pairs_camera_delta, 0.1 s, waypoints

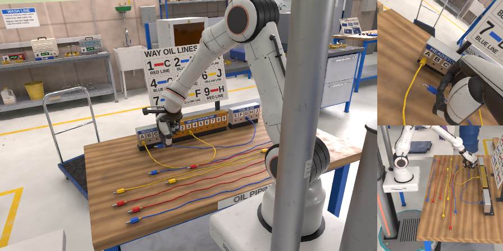R -99 91 1152, 4 94 33, -31 -30 90, 0, tips 24 56 154, 27 75 156, 9 64 91, -14 60 81, -31 59 73. Base. Camera 590, -6 -91 -41

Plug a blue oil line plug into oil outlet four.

position x=+22 y=-9 z=-3 rotation rx=+1.2 ry=+8.0 rz=+3.1 thumb thumb_x=+1 thumb_y=+4 thumb_z=-2 index index_x=+0 index_y=-4 index_z=-2 middle middle_x=+0 middle_y=+0 middle_z=-1 ring ring_x=+0 ring_y=+0 ring_z=+0 little little_x=+1 little_y=+0 little_z=+0 | base forward=+0 left=+0 turn_left=+0.0
